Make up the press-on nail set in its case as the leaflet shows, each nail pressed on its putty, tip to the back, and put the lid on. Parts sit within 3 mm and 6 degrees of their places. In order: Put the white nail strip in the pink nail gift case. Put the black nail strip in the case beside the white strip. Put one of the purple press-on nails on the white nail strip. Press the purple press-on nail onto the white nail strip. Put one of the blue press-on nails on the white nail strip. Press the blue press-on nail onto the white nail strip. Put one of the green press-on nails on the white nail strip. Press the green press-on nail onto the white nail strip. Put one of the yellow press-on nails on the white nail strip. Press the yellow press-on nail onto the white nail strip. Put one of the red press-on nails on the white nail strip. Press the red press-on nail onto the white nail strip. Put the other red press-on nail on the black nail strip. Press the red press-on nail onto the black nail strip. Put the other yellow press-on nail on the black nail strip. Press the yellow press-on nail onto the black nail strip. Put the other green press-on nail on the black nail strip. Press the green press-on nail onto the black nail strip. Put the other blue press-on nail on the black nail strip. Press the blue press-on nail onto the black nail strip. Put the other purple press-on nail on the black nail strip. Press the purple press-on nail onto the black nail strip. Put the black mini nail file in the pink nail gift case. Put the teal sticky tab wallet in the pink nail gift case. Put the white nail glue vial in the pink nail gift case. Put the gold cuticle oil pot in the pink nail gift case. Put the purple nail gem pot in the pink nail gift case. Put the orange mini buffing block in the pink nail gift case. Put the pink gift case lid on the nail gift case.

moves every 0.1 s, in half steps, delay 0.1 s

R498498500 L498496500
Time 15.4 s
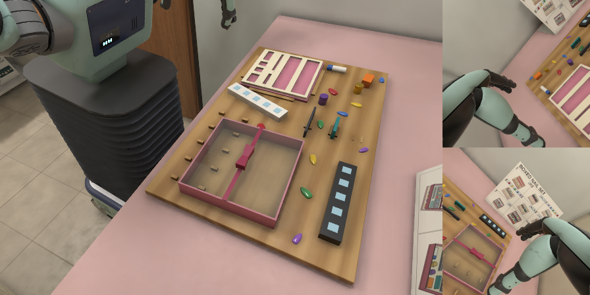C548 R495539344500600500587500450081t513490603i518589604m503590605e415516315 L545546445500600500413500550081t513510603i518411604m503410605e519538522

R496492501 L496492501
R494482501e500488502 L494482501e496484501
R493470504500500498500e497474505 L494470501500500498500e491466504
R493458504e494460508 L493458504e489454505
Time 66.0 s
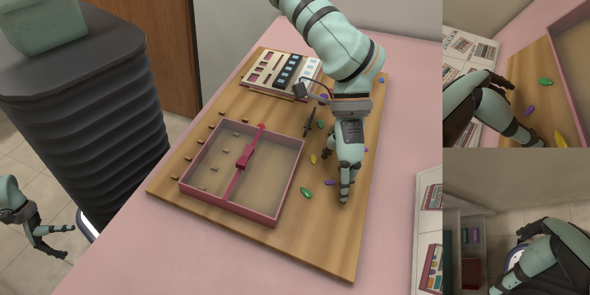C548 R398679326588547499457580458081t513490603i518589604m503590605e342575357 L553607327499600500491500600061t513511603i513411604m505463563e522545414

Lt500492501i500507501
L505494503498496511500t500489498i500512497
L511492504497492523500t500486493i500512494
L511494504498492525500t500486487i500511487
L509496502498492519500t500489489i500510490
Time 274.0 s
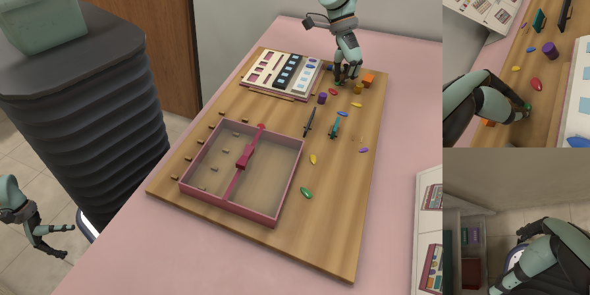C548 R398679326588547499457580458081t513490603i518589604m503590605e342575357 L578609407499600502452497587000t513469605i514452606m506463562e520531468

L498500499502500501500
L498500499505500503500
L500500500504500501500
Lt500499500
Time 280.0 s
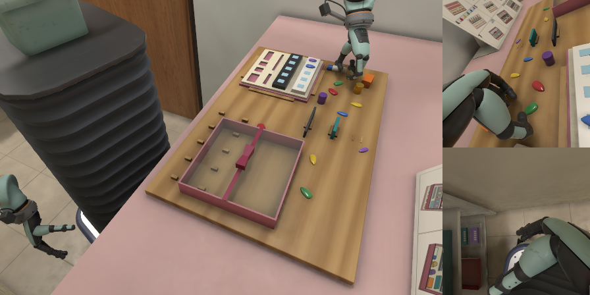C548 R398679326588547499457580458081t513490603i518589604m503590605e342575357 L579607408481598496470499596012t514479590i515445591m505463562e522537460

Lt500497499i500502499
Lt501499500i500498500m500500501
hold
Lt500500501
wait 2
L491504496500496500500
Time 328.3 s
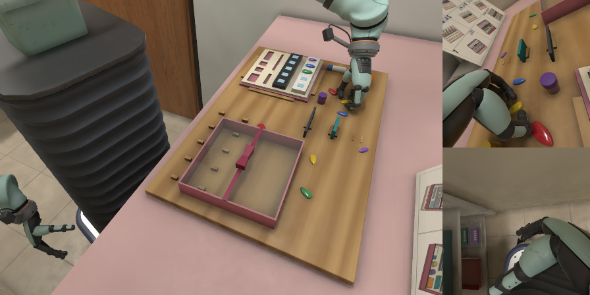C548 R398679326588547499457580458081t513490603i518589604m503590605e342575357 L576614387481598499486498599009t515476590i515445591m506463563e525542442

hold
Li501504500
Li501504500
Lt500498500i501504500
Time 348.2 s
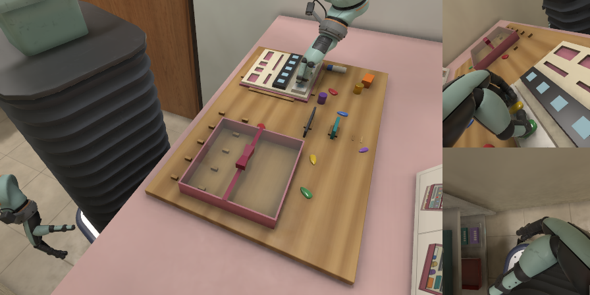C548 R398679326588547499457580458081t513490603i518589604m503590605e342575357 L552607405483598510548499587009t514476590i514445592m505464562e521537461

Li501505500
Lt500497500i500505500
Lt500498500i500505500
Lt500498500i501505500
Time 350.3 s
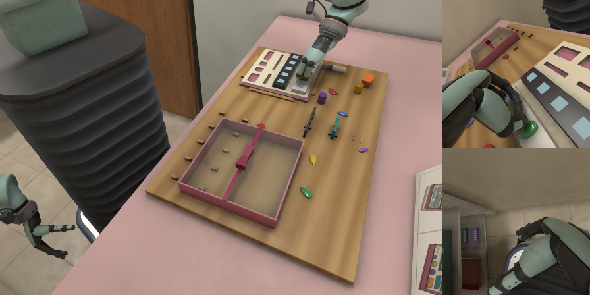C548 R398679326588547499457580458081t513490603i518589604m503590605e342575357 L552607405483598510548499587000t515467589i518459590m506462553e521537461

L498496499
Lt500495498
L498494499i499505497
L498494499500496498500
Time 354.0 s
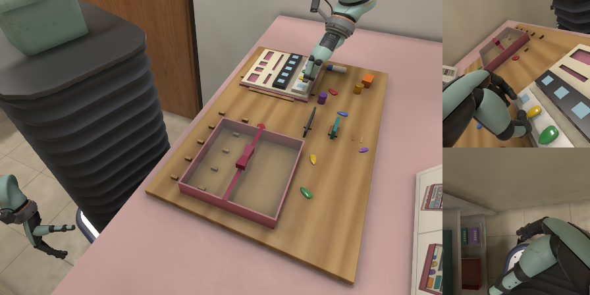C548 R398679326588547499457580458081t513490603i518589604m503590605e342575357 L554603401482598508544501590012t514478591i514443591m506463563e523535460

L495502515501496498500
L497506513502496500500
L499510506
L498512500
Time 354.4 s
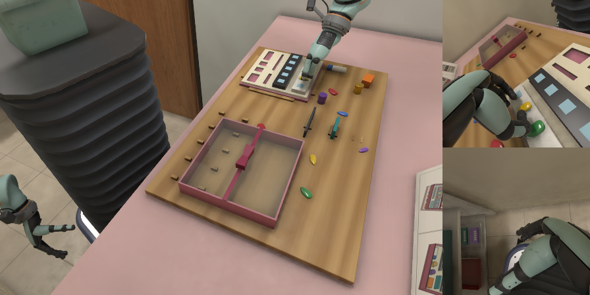C548 R398679326588547499457580458081t513490603i518589604m503590605e342575357 L554605404483598508542500591012t514478591i514443591m506463563e522535462

L498510499
L498508499
hold
hold
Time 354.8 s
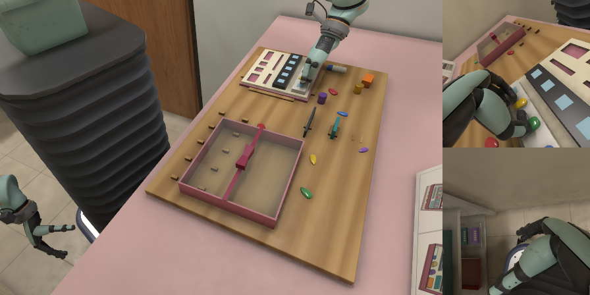C548 R398679326588547499457580458081t513490603i518589604m503590605e342575357 L554607404483598508542500591012t514478591i514443591m506463563e521536461

hold
Lt500497500i500503500
Lt500495500i500505500
hold
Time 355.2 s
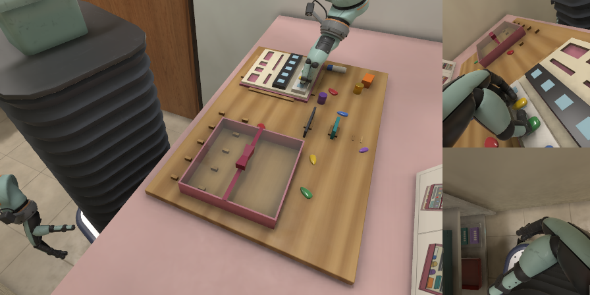C548 R398679326588547499457580458081t513490603i518589604m503590605e342575357 L554607404483598508542499591007t514475591i515447591m506463563e521536461

Li500505500
Li500505500
Lt500498500i500499500
Lt500502500i500501500
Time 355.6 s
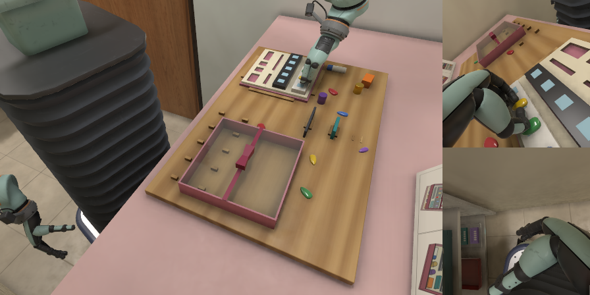C548 R398679326588547499457580458081t513490603i518589604m503590605e342575357 L554608404483598508542500591005t514473591i515449592m506463563e521537461

Lt501500498i501503498m500500499
Lt501498498i501506498m500500497
Lt501496498i501506497
Lt501494498i501507497m500500497
Lm500500497
hold
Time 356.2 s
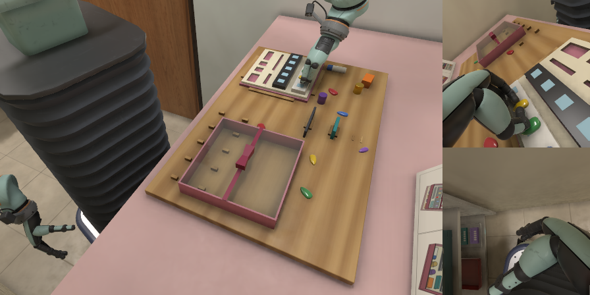C548 R398679326588547499457580458081t513490603i518589604m503590605e342575357 L554608404483598508542500591003t515473590i515452591m506463559e521537461

Lm500500497
Lt500494498i501506498
Lm500500497
hold
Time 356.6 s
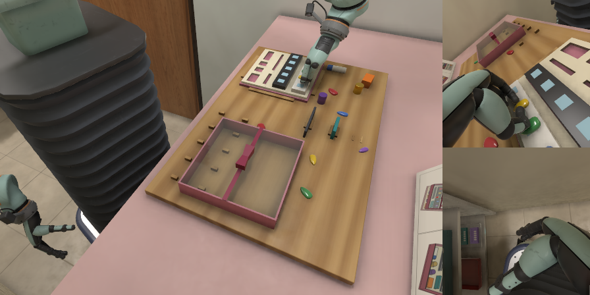C548 R398679326588547499457580458081t513490603i518589604m503590605e342575357 L554607404483598508542500591002t515473590i515452591m506463556e521536461

hold
Lm500499498
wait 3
Lt500497499i500503499
Lt500500499i500501500
Lt500501500i500499500
Lt500502500i500498500
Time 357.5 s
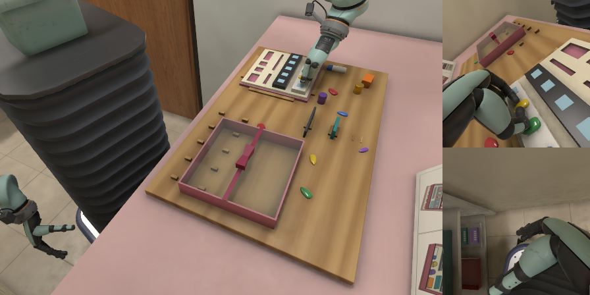C548 R398679326588547499457580458081t513490603i518589604m503590605e342575357 L553607404483598508542500591003t515473590i515452591m506462553e521537461

Lt500503500i500497500
Lt500504500i500496500
Lt499506500i499493500m500501504
Lt499506501m500502506
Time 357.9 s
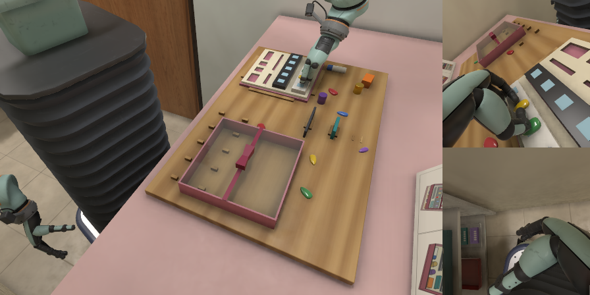C548 R398679326588547499457580458081t513490603i518589604m503590605e342575357 L553608404483598508542500591008t515476590i515449591m506462553e521537461

Lt499505501m500502506
Lm499500505
Lm499499504
hold
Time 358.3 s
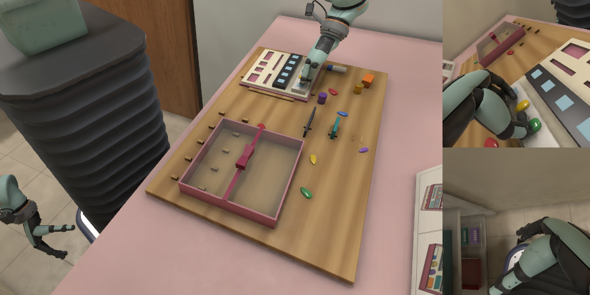C548 R398679326588547499457580458081t513490603i518589604m503590605e342575357 L553607404483598508542499591014t514480590i514444591m505464560e521536461

hold
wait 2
L500496502
L500488502t500501501
L498478500
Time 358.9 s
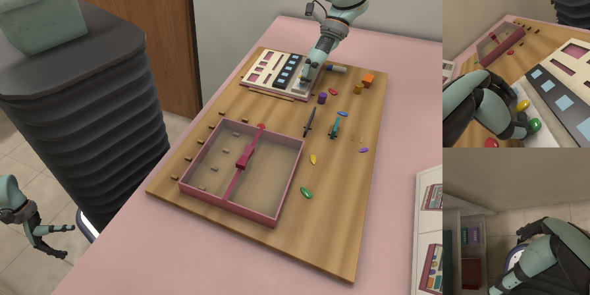C548 R398679326588547499457580458081t513490603i518589604m503590605e342575357 L554607404483598509542499591015t514481590i514444591m505463562e521536462

L499476494t500498500
L499482486t500497500
L501488479498500500500
L502494475496500501500
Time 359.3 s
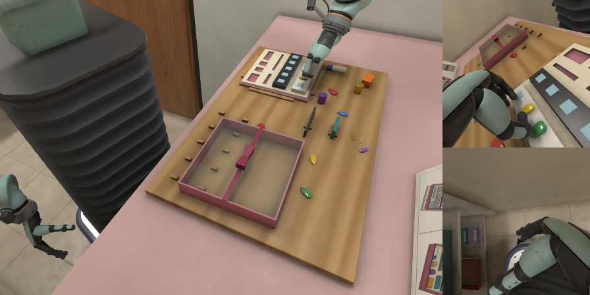C548 R398679326588547499457580458081t513490603i518589604m503590605e342575357 L554603403483598508542500591013t514479591i514444591m505463562e522535461

L502496481
L500498492498500500500
hold
L498496499
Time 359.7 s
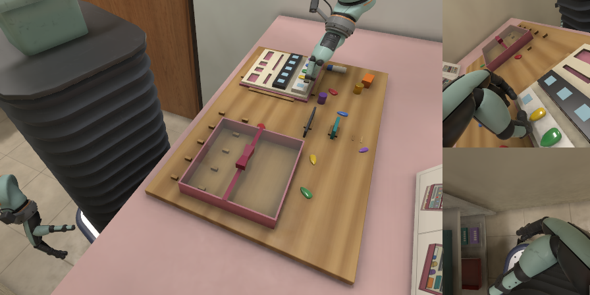C548 R398679326588547499457580458081t513490603i518589604m503590605e342575357 L554603399482598506542502591012t514478591i514444591m505463562e523536459

hold
L494498501
L487502505
L483504508
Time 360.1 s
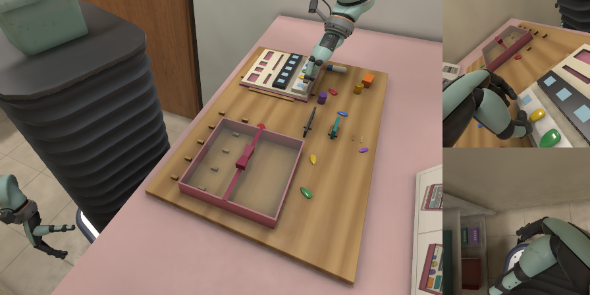C548 R398679326588547499457580458081t513490603i518589604m503590605e342575357 L553604400482598506542502591012t514478591i514444591m505463562e522536461

L481506508
L485508506
L490508502500500502500
L496508499
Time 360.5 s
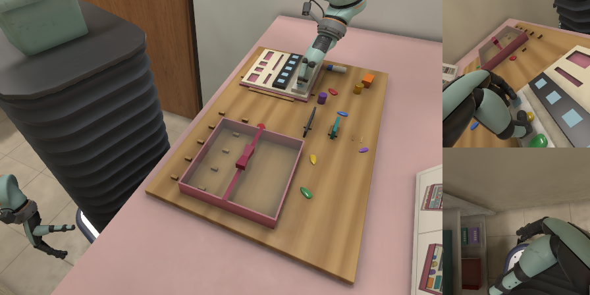C548 R398679326588547499457580458081t513490603i518589604m503590605e342575357 L550606401481598506542502591012t514478591i514444591m505463562e521536462

L500508498
L498508499t500499500
hold
hold
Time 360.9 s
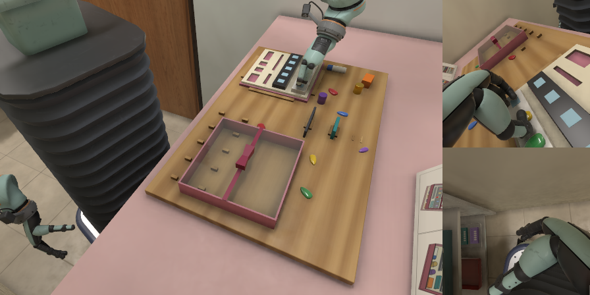C548 R398679326588547499457580458081t513490603i518589604m503590605e342575357 L551607401482598506542502591012t515477589i514444591m505463562e521537462

hold
L498506499
L498496499
L498480499t499500502
L500468498
L498464499
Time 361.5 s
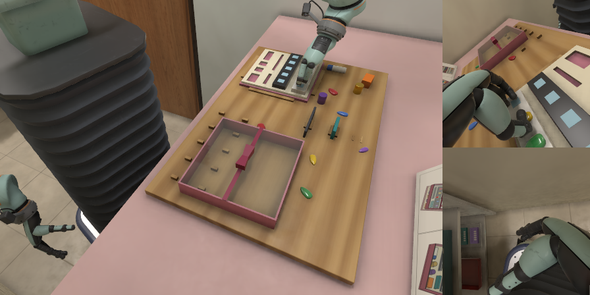C548 R398679326588547499457580458081t513490603i518589604m503590605e342575357 L551604401482598506542502591011t514477590i514444591m505463562e521535463

L498472499
L498486500
hold
hold
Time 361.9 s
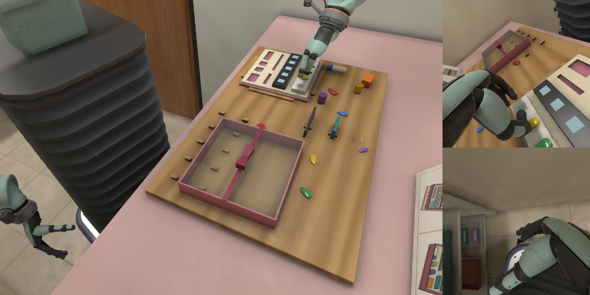C548 R398679326588547499457580458081t513490603i518589604m503590605e342575357 L550600401481598506542502591011t514477591i514444591m505463562e521533464

hold
L498496499
hold
Lt501502503i499497505
Lt501511511i498487512
Lt501521513i498475512
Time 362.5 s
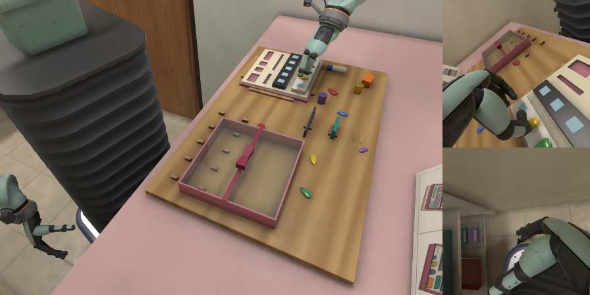C548 R398679326588547499457580458081t513490603i518589604m503590605e342575357 L550600401481598506542502591014t514479593i514441595m505463562e521533464

Lt499528509i499475507
Lt499522502i501482500
Lt498512499
Lt499506499
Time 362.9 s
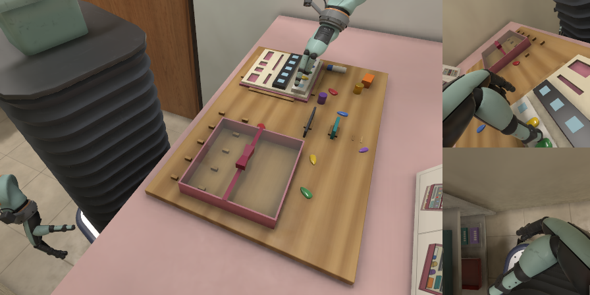C548 R398679326588547499457580458081t513490603i518589604m503590605e342575357 L550600401481598506542502591058t514508604i513412604m505463562e521533464

hold
hold
hold
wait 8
L502492500500486498500t500491501i500511502
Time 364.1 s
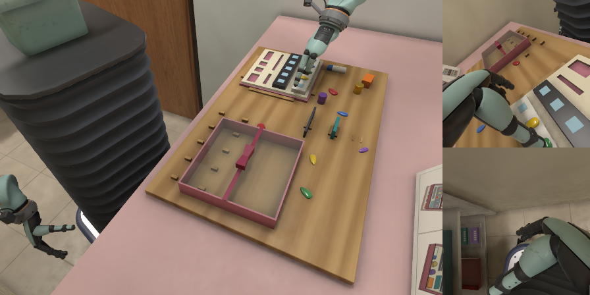C548 R398679326588547499457580458081t513490603i518589604m503590605e342575357 L550600401481598506542502591061t513511603i513411603m505463562e521533464

L506490501499472496500t500485501i500517502
L511490502499460496500t500485501i500517501e491478531
L513494501499450496500t500488500i500513500
L513496501499442496500t500487500i500512500
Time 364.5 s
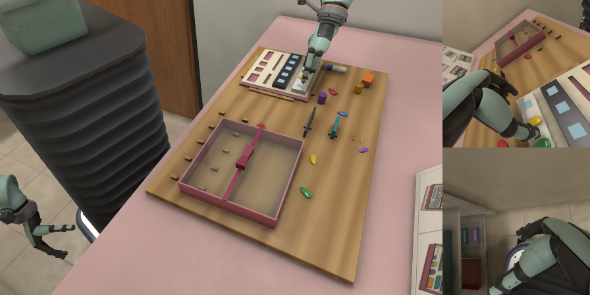C548 R398679326588547499457580458081t513490603i518589604m503590605e342575357 L553599401483599501514502599035t513495605i513430605m505463562e519529471

L515496501499440496500t500487500i500512500
L513496501501440494500t500489500i500512500
L512498499501442494500t500491500i500512500
L510496498501452496500t500491500
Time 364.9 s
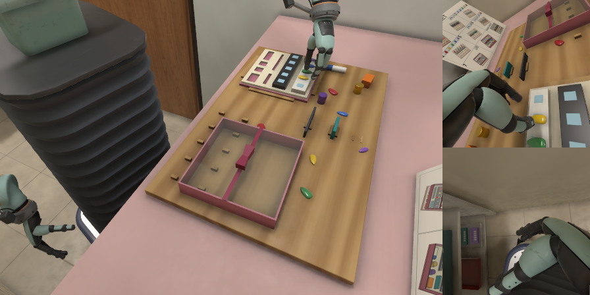C548 R398679326588547499457580458081t513490603i518589604m503590605e342575357 L557599401488599495469501595015t513481605i513445606m505463562e517522476

L508496498501460498500t499490500i500506500
L508496500501468498500t499498499i500504499
L506496499501474498500t500495498i501509498m500500499
L504498499501476498500t500496500i500501500m500500501
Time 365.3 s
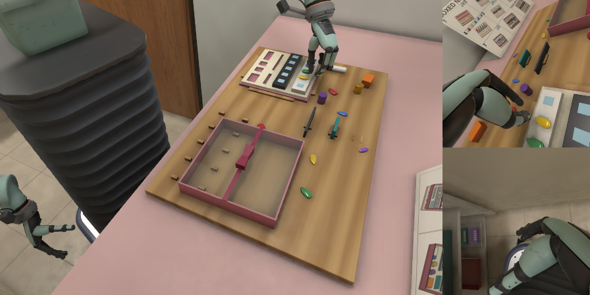C548 R398679326588547499457580458081t513490603i518589604m503590605e342575357 L559599401491599493444501583002t513473604i514454604m505463562e518517476

L504496499501476498500t500497500i500501500m500501500
L504496501501476498500t501494499i501504499m500500499
L506496499501474498500t500499500i500498500m501500500
L508498498501468498500m500500501
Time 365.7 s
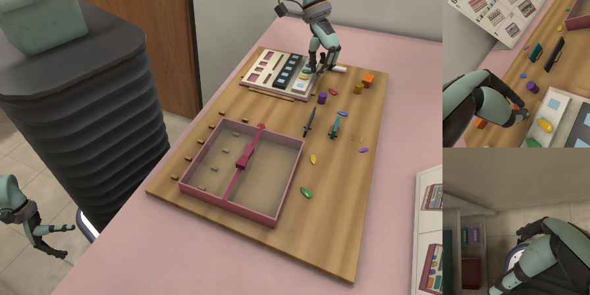C548 R398679326588547499457580458081t513490603i518589604m503590605e342575357 L560599401494600493429501571000t513469604i514454604m505463562e517519477

L508498498501464498500
L510496500501460498500
L512496499503454497500
L514496497504448499500
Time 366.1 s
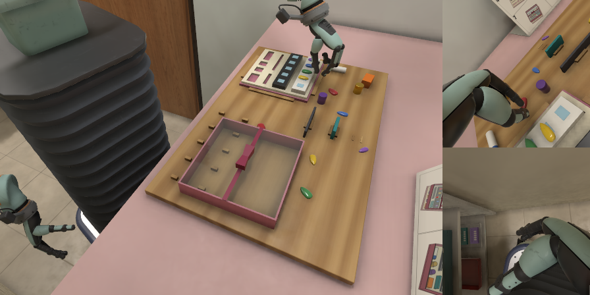C548 R398679326588547499457580458081t513490603i518589604m503590605e342575357 L563599401497600493413501549000t513470604i514452605m505463563e515526478

L514496497504444499500
L514498497506442499500e506540472
L514498497506440499500e510540463
L514498497506438499500
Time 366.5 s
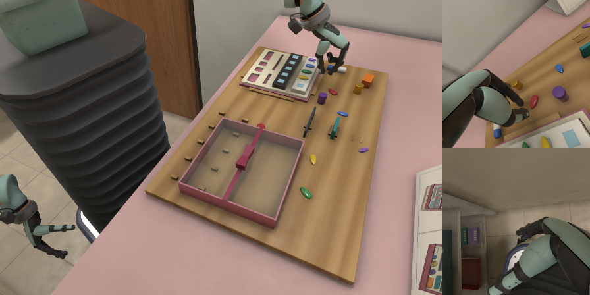C548 R398679326588547499457580458081t513490603i518589604m503590605e342575357 L567599401500600495400501501000t513470604i514452605m505463563e516535472

L514498497506440501500
L514500497507446503500
L510506498505452503500
L506514499504466501500
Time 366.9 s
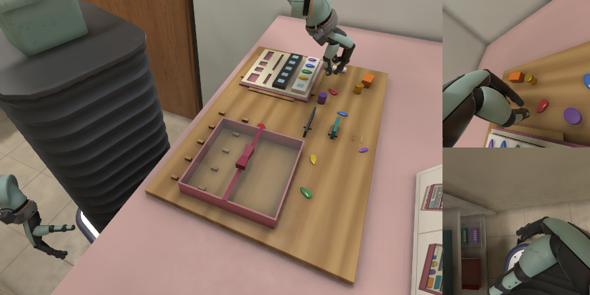C548 R398679326588547499457580458081t513490603i518589604m503590605e342575357 L569600401500600498406500466000t513470604i514452605m505463563e518543462

L504520499502480500500
L502512500502490500500
hold
hold
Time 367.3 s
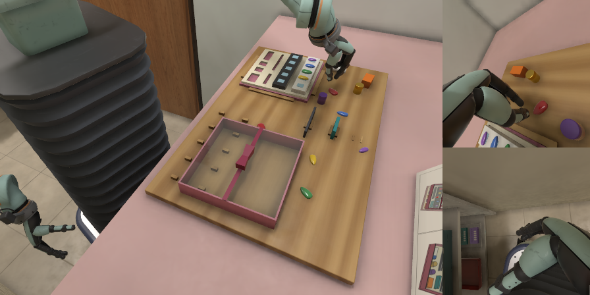C548 R398679326588547499457580458081t513490603i518589604m503590605e342575357 L570603401500600500410500457000t513470604i514452605m505463563e518546458

L500504492499500502500
L503512485
L505514485499500502500
L505514487
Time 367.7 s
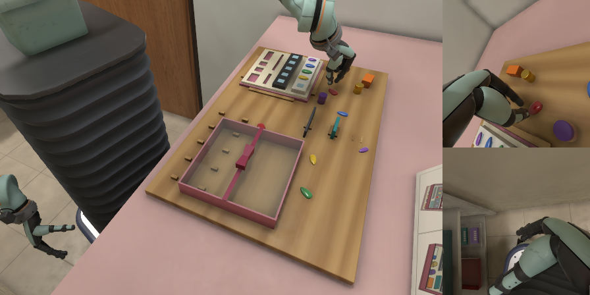C548 R398679326588547499457580458081t513490603i518589604m503590605e342575357 L571606399498600499410498457000t513470604i514452605m505463563e518548455

L502516491500500502500
L499516496
L498510500
L498506500
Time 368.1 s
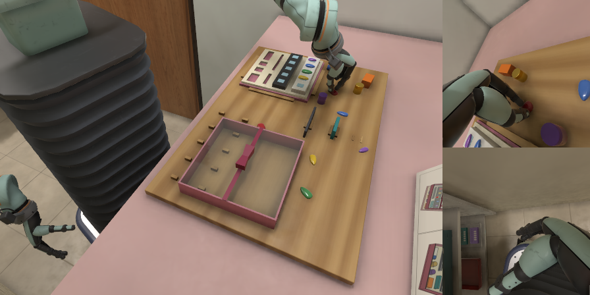C548 R398679326588547499457580458081t513490603i518589604m503590605e342575357 L572609398498600499410498457000t513470604i514452605m505463563e518549453

hold
L498502499i499498500
Lt500496499i500502499m500500499
Lt501494498i501504499m500500497
hold
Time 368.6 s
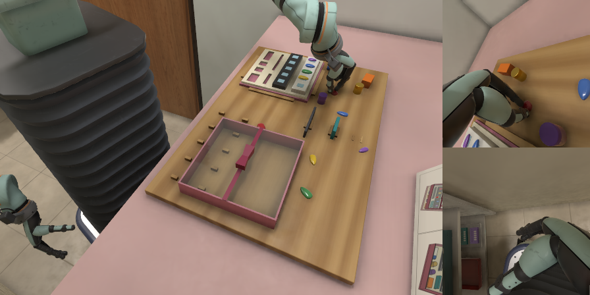C548 R398679326588547499457580458081t513490603i518589604m503590605e342575357 L572610398498600499410498457000t513468604i514453604m505463562e518550453

L496500499503500493500t501495499i501505499m500500497
L496502499506500488500t500495498i500505498m500500497
L498502499504500491500t501494498i501506498
Lt501493498i501507498m500500497
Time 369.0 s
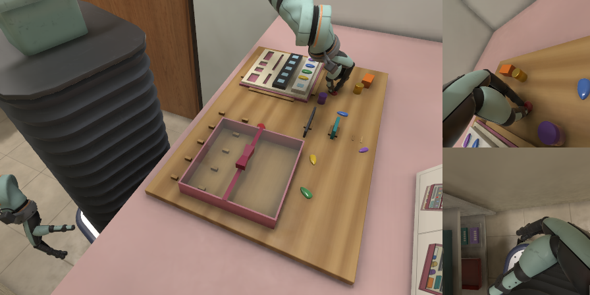C548 R398679326588547499457580458081t513490603i518589604m503590605e342575357 L571609398504600502410504457000t513467603i514453604m505463558e517551453

hold
Li501507497m500500498
Lt501496499i501505498m500500498
L498500500499500502500t500498499i500503499m500500498
L500498500t500499499i500502499
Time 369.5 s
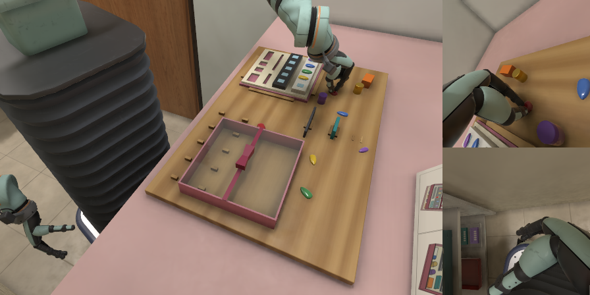C548 R398679326588547499457580458081t513490603i518589604m503590605e342575357 L571609397503600501410503457000t513467603i514453605m505463555e517550453

hold
L498498500500500502500m500500501
Lt501495499i501505499
Lt501493498i501507498m500500499
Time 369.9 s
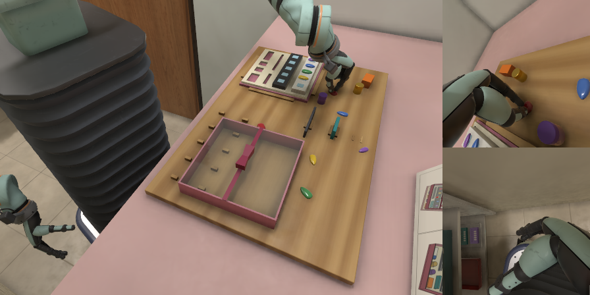C548 R398679326588547499457580458081t513490603i518589604m503590605e342575357 L571609398502600501410503457000t513467603i514453605m505463555e517550453

hold
L500498500500506500500t501494498i501506497m500499498
L500500500500514500500t501496499i501504498
L500500500500522500500t500497499i500502499e504482518
L500500500500526500500
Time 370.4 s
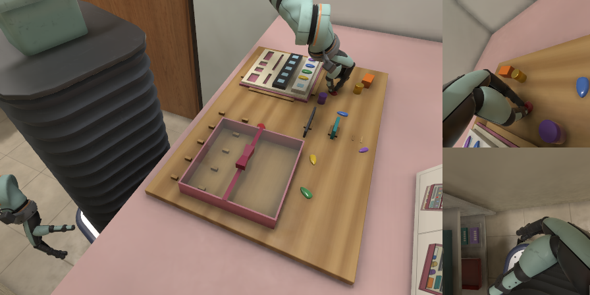C548 R398679326588547499457580458081t513490603i518589604m503590605e342575357 L571609398502600501407503464000t513467603i514454604m505462553e518548455

L500500500500530500500m500501501
L500500498498534500500m500501502
L500500498498536500500
L500500498500534500500
